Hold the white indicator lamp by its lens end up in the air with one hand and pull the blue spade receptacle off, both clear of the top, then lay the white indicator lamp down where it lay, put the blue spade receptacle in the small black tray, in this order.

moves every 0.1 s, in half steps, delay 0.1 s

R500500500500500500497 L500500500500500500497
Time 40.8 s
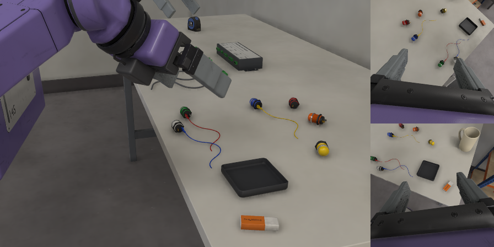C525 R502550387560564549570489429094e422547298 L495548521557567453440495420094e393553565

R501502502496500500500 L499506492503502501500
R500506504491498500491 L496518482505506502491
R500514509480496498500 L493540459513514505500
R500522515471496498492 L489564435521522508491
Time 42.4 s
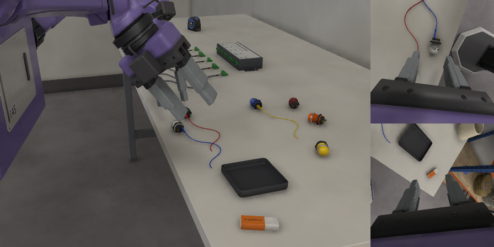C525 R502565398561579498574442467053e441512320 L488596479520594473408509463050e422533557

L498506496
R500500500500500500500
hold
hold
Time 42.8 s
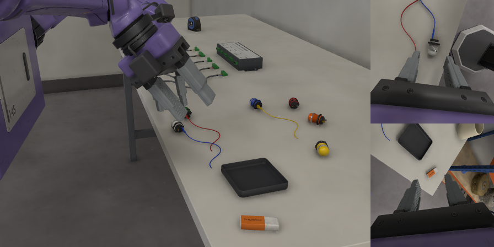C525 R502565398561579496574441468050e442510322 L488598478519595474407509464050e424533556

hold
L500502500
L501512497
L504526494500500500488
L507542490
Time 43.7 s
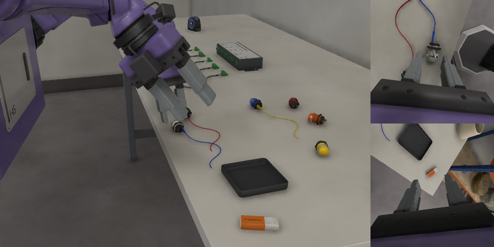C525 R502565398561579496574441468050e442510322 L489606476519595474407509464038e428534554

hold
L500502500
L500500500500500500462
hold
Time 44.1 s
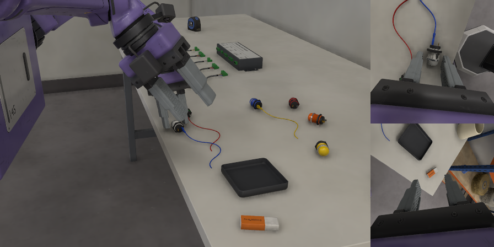C525 R502565398561579496574441468050e442510322 L490608475519595474407509464038e430535554

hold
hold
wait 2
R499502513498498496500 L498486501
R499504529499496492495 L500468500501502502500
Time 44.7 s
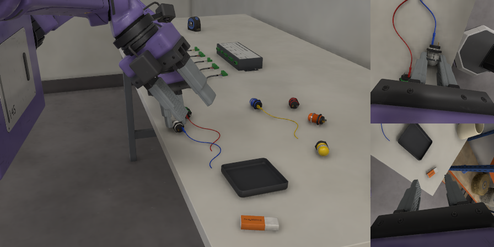C525 R502565398561579496574441468050e442510322 L490608475519595474407509464023e430535554

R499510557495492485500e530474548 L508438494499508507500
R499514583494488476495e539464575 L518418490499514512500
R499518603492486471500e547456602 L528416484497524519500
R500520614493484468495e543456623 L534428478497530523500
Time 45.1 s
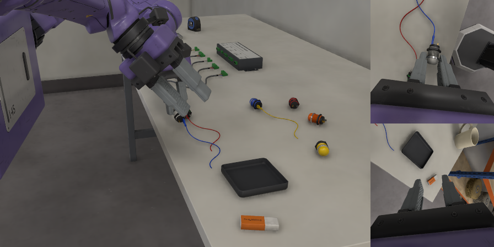C525 R502567408569572497569433473040e446506329 L492598474514595473405505469025e430532553

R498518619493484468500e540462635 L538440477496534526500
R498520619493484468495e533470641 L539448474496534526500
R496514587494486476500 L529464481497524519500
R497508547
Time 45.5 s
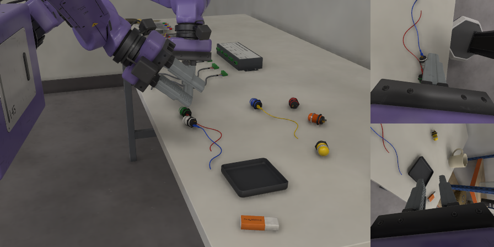C525 R502570428581558500557420483030e453499351 L498587471494595471401490488000e439526544

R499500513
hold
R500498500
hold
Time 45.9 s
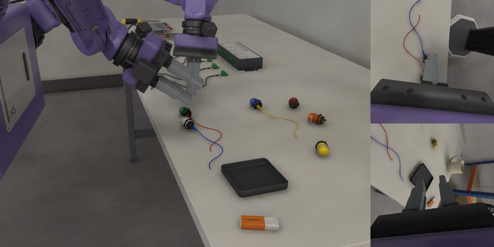C525 R502571432583555502555418485030e454498358 L499586470490595471401487491000e442526541

R501500502500500500494 L501500502500500500510
R500500500 L498502501502498499507
R501500497500498500500 L496504502505496496500
R500500496502496499500 L493510505509490492507
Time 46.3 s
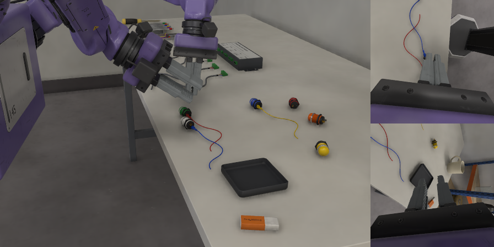C525 R502571432583556502555418485024e454498358 L499586470491595471401487490004e442525541

R502500495503494501500 L492516512516484486516
R504500494503492501500 L489520514521478482500
R506500493504490500500 L488522516523476479510
R505500491504488500500 L488524516523474479500
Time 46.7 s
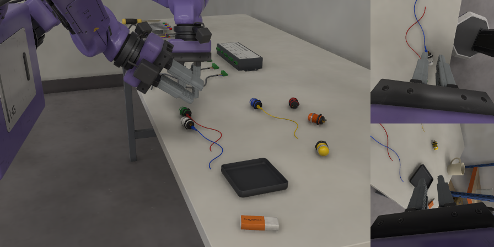C525 R503571431583556505556418486024e455499355 L498589472501598480402497480030e439524542

R507500490507486501500 L488524518525474478509
R509500490507484501500 L486524519526474480500
R509500490507484501500 L486522519526474480508
R507500490504488500500 L486522517526476480500
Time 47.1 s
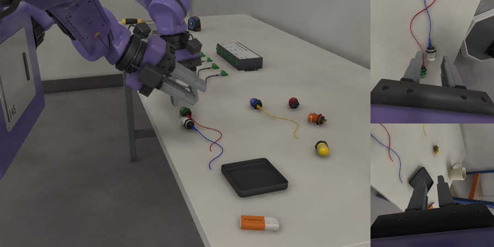C525 R504571430582556515557419488024e455503347 L495593475516599496407514465047e437521542

R503500492504490500500 L486520517523476479503
R502500495503492501500 L488518516521480482500
L490512513514484487500
L494508507510490493500
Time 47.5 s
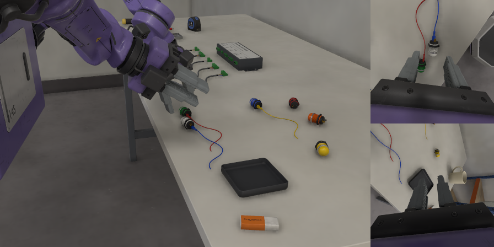C525 R505571428580556521558420489024e455506341 L493597478527596512415529456050e437517539

R502500499
hold
hold
hold
L501510502500496500500
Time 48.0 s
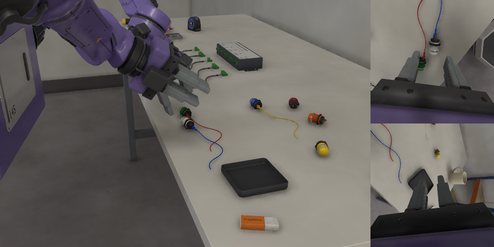C525 R505571428580556521559420490024e455507340 L493598478528595516417532454050e438515537

L503524503500492500482
L509544505500488500500
L514554507499488498500
L514550507
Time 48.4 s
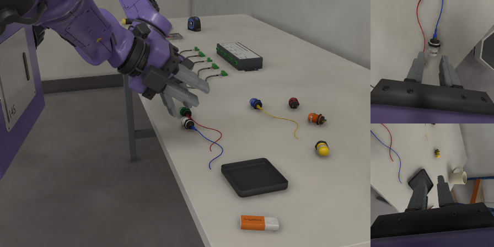C525 R505571428580556521559420490024e455507340 L493601479527595517419532451032e440516537

L509536505
L503518503
L501508502
hold
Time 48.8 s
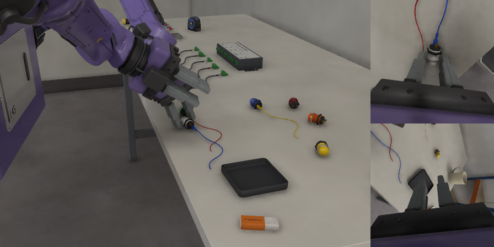C525 R505571428580556521559420490024e455507340 L495608480527594518421533448032e443519536

L500500500500500500468
hold
hold
hold
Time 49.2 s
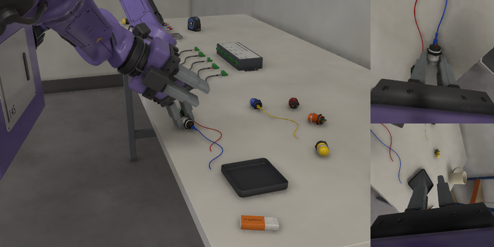C525 R505571428580556521559420490024e455507340 L495608480528594518421533448024e443520536

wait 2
R500500504502498499500 L500486500
R499500512502496499500 L502468499498502501500
R498502520504492500500e510510502 L508440492499508503500
R497504532504490500500e517512508 L513418485500518504500
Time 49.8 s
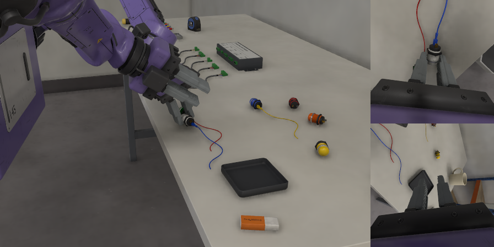C525 R505571429580555523559420490024e455507340 L495605480527595517420532449023e442519536

R498506545506486499500 L521414478499528507500
R497508554507482501500 L523424473500536509500
R498510564507478501500 L526440469498540510500
R497510567509478500500 L528448468498542510500
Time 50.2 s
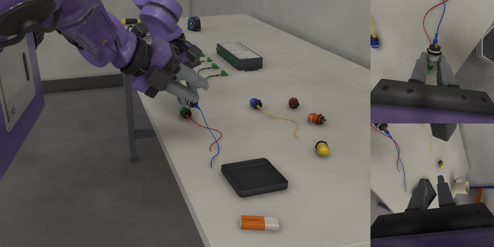C525 R504572437577555532560420492024e458509342 L499591476526596512412529463023e439515536

R497510567509478500500e527522523 L529450467497542508500
R495508563509478500500e527524521 L528452468497542508500
R496508556507482501500e525522517 L526452469497540508500
R496506545507484501500 L525456472498538510500
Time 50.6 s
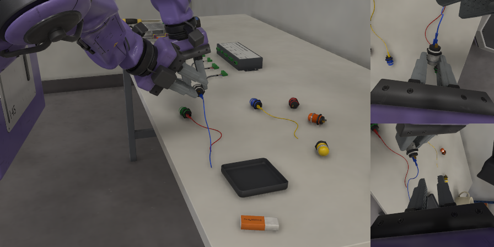C525 R504574449572553544561421496024e463512346 L503583470523597505404523486023e440513533

R497504532 L518466477499530507500
R496502521504492500500 L512476484498520505500
R499500512 L507486490499510503500
hold
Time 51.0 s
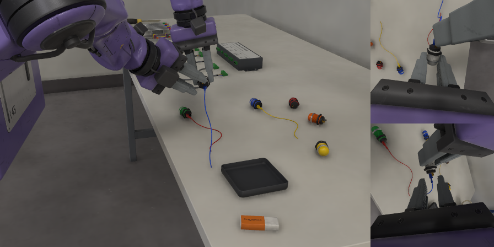C525 R503574454569552550561421497024e465514349 L507577467519598500402519503023e442512530

L502498499500502500500
hold
hold
R514510503498500501497
R526520504497500499495
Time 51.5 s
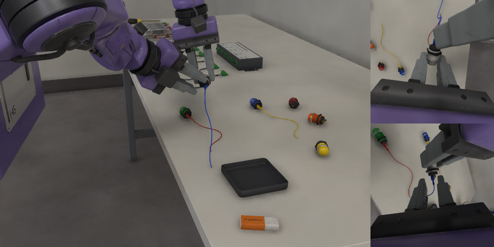C525 R503574455569552550561421497024e466514349 L507576466519598500402519504023e442512530

R535526504
R535524504497500499500
R521516504
hold
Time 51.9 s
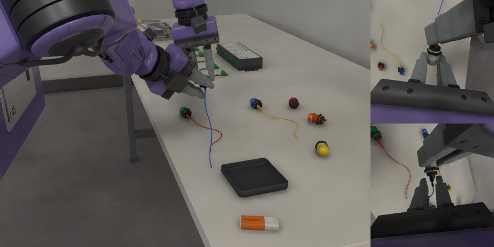C525 R508578455569553549561421498019e468516351 L507577466519598500402519504023e442512530

hold
R499500498500500500481
hold
hold
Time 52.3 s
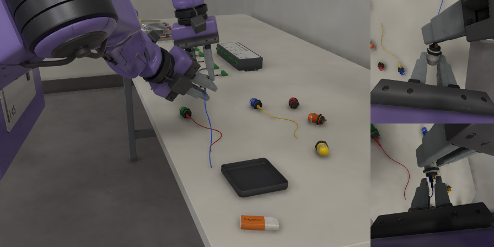C525 R510579456569553549561421499007e468517352 L507576466519598500402519504023e442512530

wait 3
R501500493
R501500487
R500502480e497508479
R500502476
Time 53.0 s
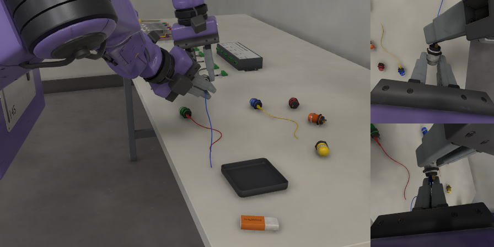C525 R510579455569553550561421499007e468517351 L507576466519598499402519504023e442512530

R501504471
R502504469
R503506468
R500500480
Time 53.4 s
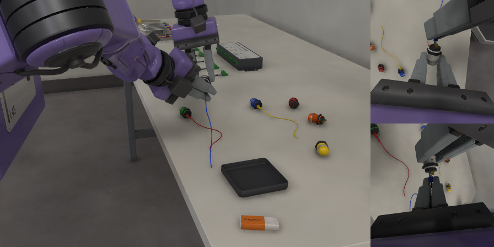C525 R510579452569553550561421499007e467518347 L507577466519598499402519504023e442513530

R500500491
hold
hold
R500500500
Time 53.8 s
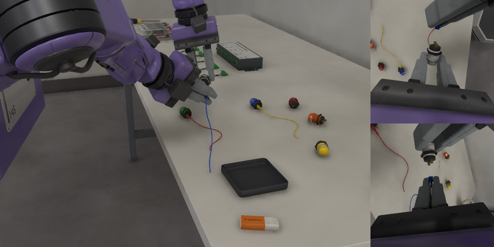C525 R510580449569553549561421499007e466518345 L507576466519598500402519504023e442512530

R500500496501502502500 L498502501
R498500481502504504500 L496516502501496497500
R499500463502510510500 L493534505500490496500
R498502435504518518500e475498454 L481560511501478493500
R502504416503526527500e468498442 L466576517500470491500
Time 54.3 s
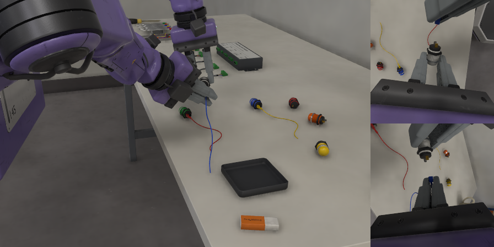C525 R510580447569554548563422497007e465518343 L507579467520598500402520502023e442513530

R505504413505532531500 L450578526501464488500
R512504423506534533500 L440570533501460487500
R517504440506534533500 L433566536503460486500
R523506453504534535500 L435568535501462487500
